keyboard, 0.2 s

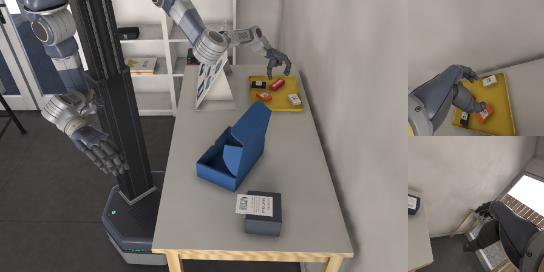R -266 658 655, 43 81 -39, 61 -58 -54, 88, tips 15 -5 125, 21 98 126, 4 98 125, -12 99 122, -28 99 105. L 290 799 1333, 8 100 1, -94 8 -34, 60, tips 15 -9 125, 24 -84 125, 6 -85 125, -10 -40 66, -21 -39 60. Base. Camera 1768, -3 65 76, 100 5 0

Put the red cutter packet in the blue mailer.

L> d13 f3 w45 q8 j1 x1
